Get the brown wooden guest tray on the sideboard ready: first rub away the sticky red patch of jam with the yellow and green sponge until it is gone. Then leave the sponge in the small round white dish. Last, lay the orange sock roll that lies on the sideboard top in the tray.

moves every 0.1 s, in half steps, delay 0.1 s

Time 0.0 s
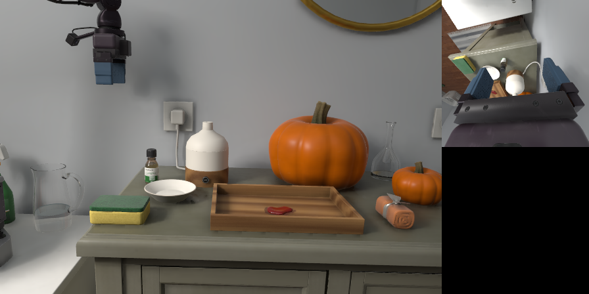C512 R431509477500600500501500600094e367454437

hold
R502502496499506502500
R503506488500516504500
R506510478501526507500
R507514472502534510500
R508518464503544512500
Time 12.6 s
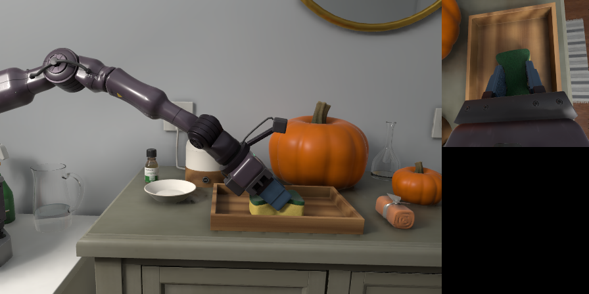C512 R530558412575565507509501400038e424501429

R531504519
R510506531
R483504527
R460504519
R455504501
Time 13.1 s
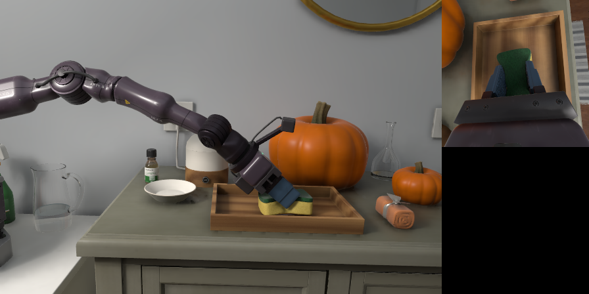C512 R532558416576565507509500400038e426507430

R466504484
R491502472
R516502470
R539502483
R546502502
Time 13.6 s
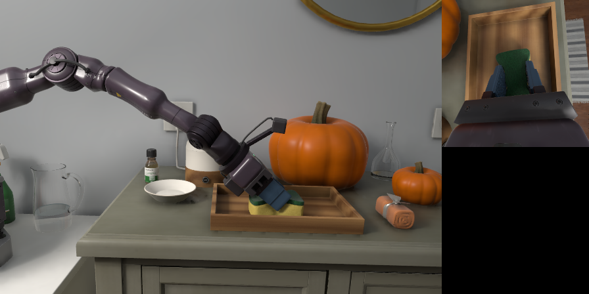C512 R529558411575565507509501400038e424501428

R532504522
R510504531
R483504527
R460504519
R456504499
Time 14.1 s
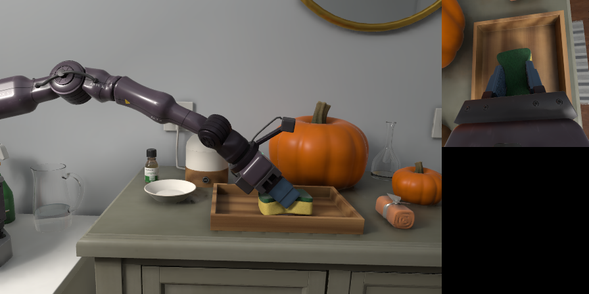C512 R532558416576565507509500400038e426507430

R462500487
R472484485
R477464492
R466446506
R446446516
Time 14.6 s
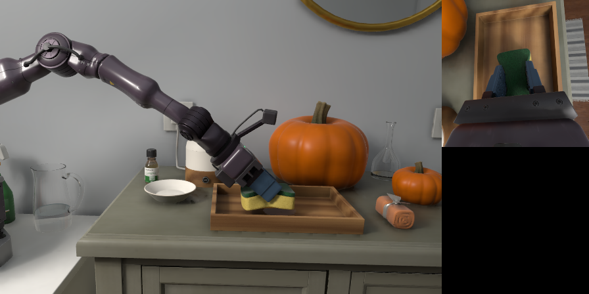C512 R524553414576565507509500400038e421494430

R422464530e442416510
R409488539e436420501
R412500542
R425502533
R445502523
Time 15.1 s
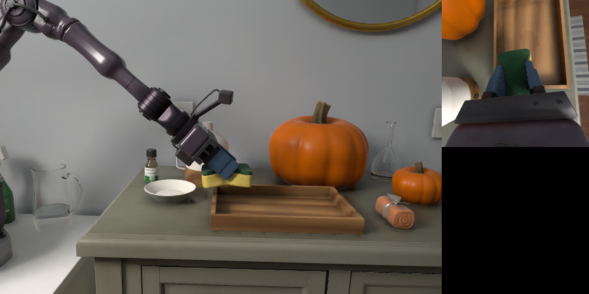C512 R503547423576565507509500400038e407474430

R464502516
R481502508
hold
hold
hold
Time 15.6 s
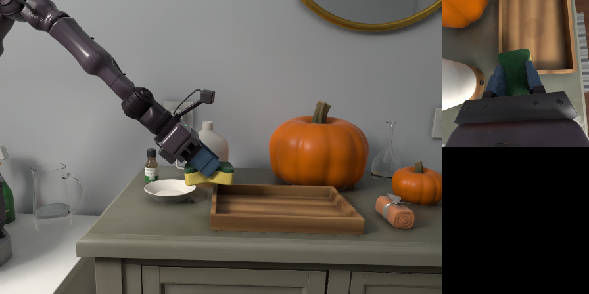C512 R496547426575565507509500400038e401469430

R485502504499500502500
R466502511
R448502515500500504500
R435504520
R425506522500500504500
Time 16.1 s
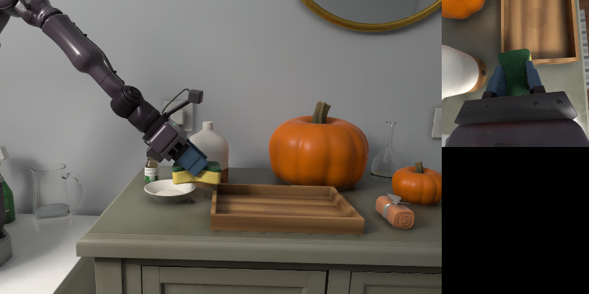C512 R488547428574567507509500400038e397466433

R425510524499500506500
R443524517
R466534511
R487532505
R497520501499500502540
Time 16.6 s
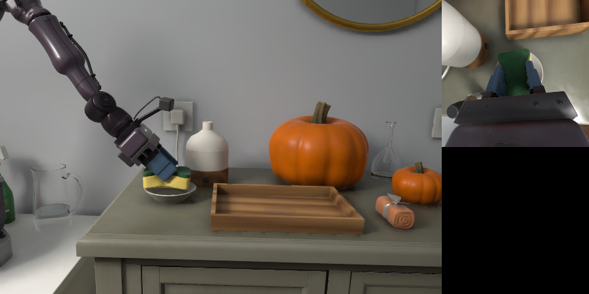C512 R474553432572569507509500400038e390463440

R500510500499500502540
R498506499500500500537
hold
hold
hold
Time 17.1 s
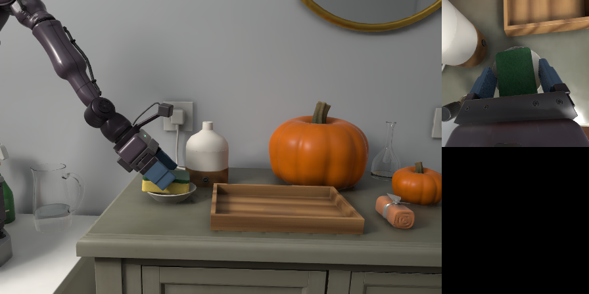C512 R474555432572569507509500400080e392464442

hold
hold
R502482501
R504462497
R515450483501500498500
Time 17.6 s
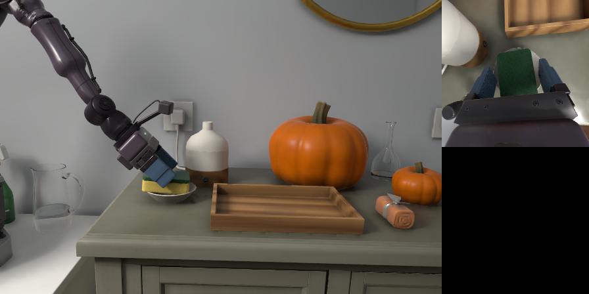C512 R474552432572569507509500400080e391463442

R531454466500502496500
R549470448500504491500
R561488436501506489460
R567498428502506487460
R567500428502506487460
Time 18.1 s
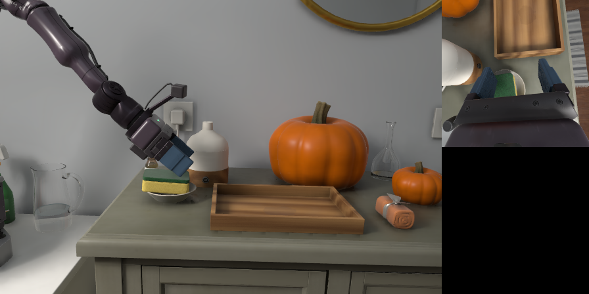C512 R485545420576565505506500400067e392463433

R567500428501506489479
R567500428501506489500
R568502426500506487500
R566506431500506487500
R552520445500504491500
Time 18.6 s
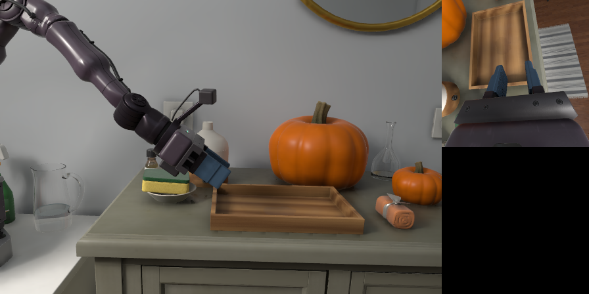C512 R503545401583556501501500400036e405473426

R535534463501502494500
R517536482
R505528494
R500516500
hold
